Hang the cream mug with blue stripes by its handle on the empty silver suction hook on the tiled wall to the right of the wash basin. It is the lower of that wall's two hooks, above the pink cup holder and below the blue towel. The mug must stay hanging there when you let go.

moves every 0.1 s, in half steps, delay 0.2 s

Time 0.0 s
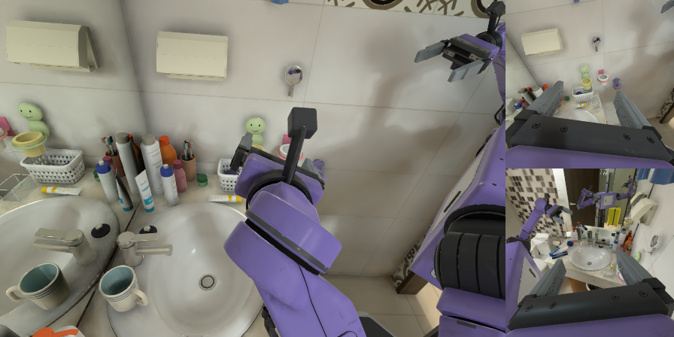C538 R611535407410529467461483591094e722575434 L510556332508523597594531485094e550601236

hold
L491506501498496497500
L478518500494490494493
L461532502489480491500
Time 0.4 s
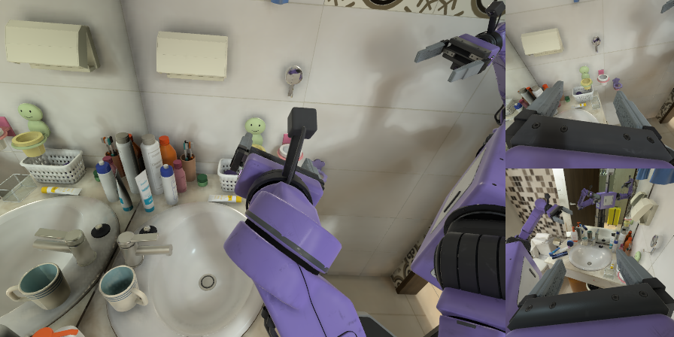C538 R611535407410529467461483591094e722575434 L510556332508523597594531485094e550601236

L443546502483472485496
L430558504481466482500
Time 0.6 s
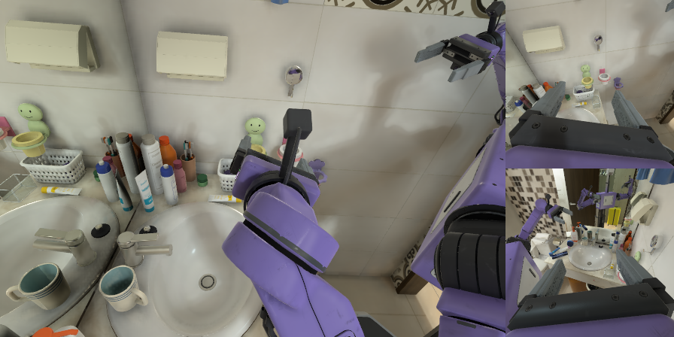C538 R611535407410529467462483591094e722575434 L509557332505524597595529488087e550601235

L423564504477462480495
L420566503477460480500
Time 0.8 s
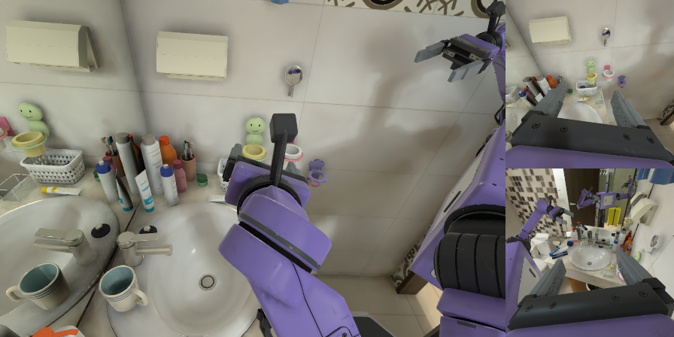C538 R611535407410529467461483591094e722575434 L504561332499529596597524494083e550600235

L421566500477458480496
L421566500477458480500
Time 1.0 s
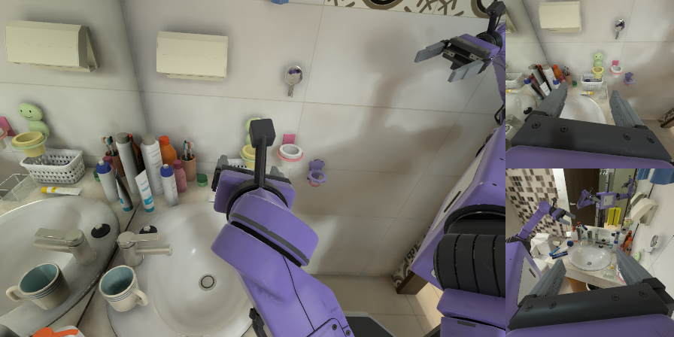C538 R611535407410529467461483591094e722575434 L498566333491535593598518503078e550598234

L421568500477458480495
L421568500476458478500
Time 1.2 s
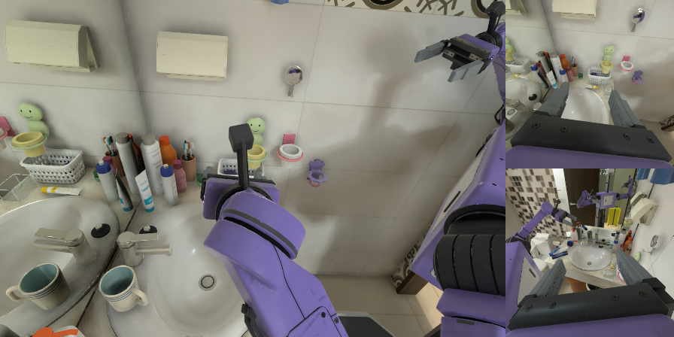C538 R611535407410529467461483591094e722575434 L491572333483542589598513513074e550596234

L421568498476458478496
L421566498477458480500
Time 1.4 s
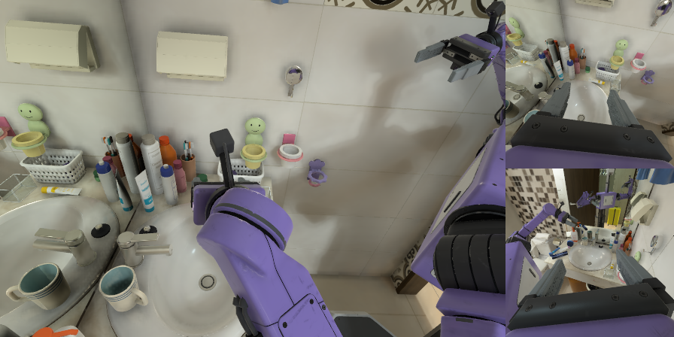C538 R611535407410529467461483591094e722575434 L485577333476549584597509523069e548594234

L424566498477458480495
L424568498477458480500
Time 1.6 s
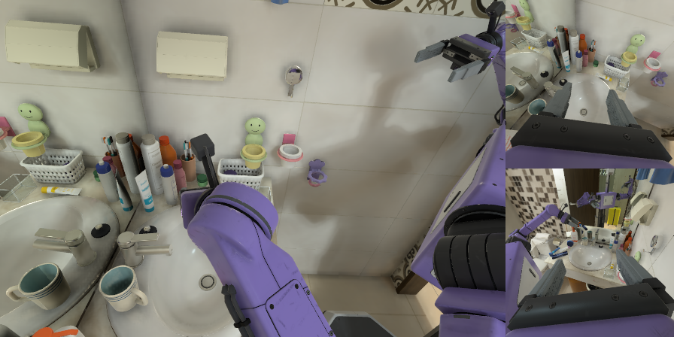C538 R611535407410529467462483591094e722575434 L479582333470556577594504533065e546591234

L424566498477458480496
L424568498476460478500
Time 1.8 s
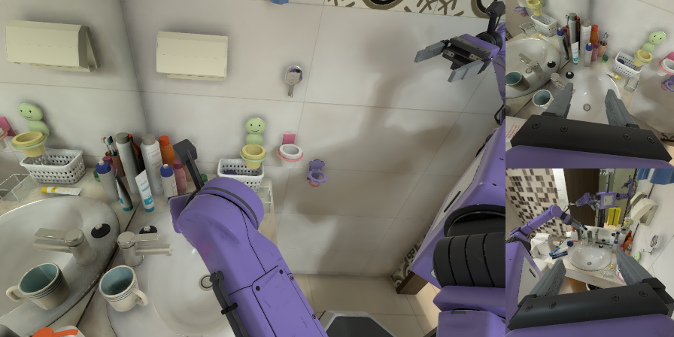C538 R611535407410529467462483591094e722575434 L472588333465562570590501544060e543588236

L426568497476460478495
L426570497477458480500
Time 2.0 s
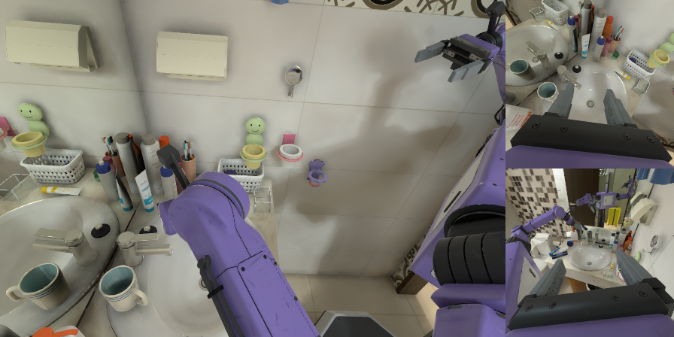C538 R611535407410529467462483591094e722575434 L466593332461569562584499554056e540584238

L427570496477458480496
L429574495477458480500
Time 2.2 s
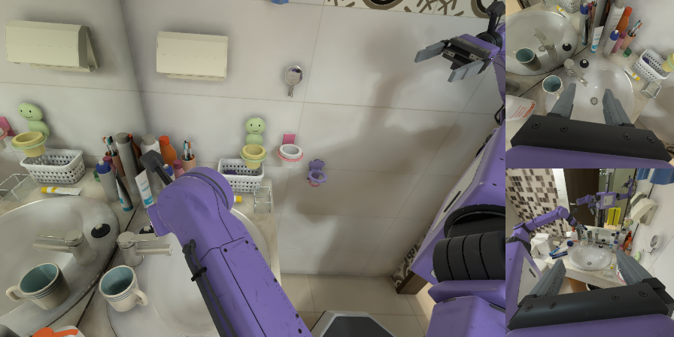C538 R611535407410529467462483591094e722575434 L460599332460575553578498562051e536580241

L429578495477458480496
L430586496477458480500
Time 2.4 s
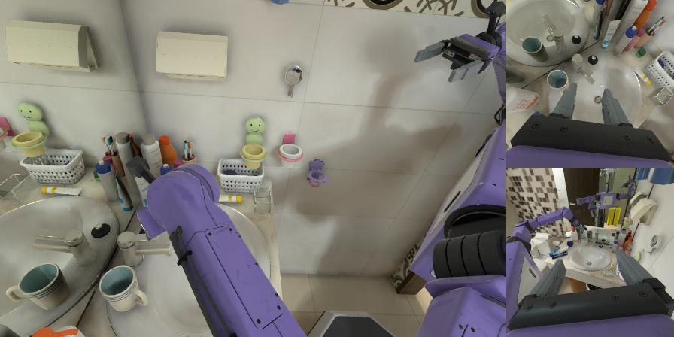C538 R611535407410529467462483591094e722575434 L454604332459580543570498571047e531577244

L432592495476460478496
L436600497477460480500
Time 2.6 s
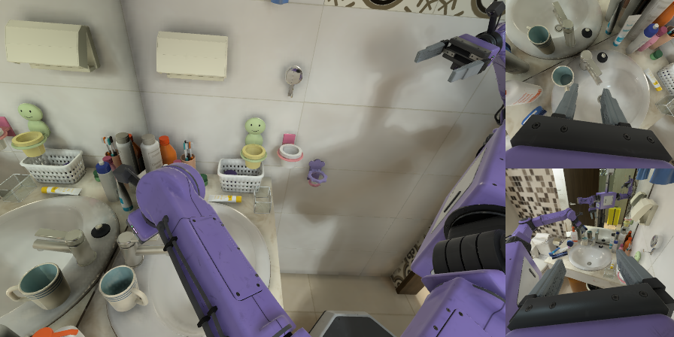C538 R611535407410529467462483591094e722575434 L449611332460585533562499579043e527573249

L438608498477462480500
L450602497480466485500
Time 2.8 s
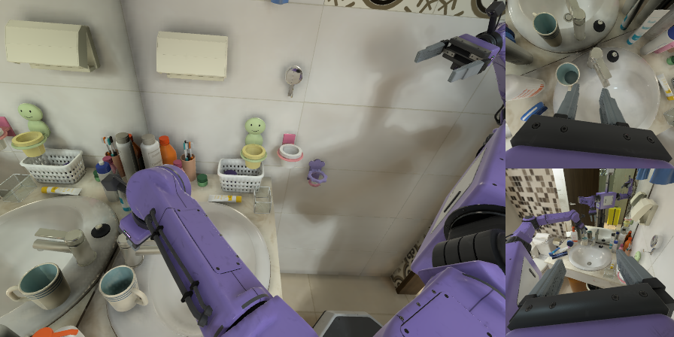C538 R611535407410529467462483591094e722575434 L443618331462590523553500585039e523570256

L463586498485474488500
L477560498491484494500
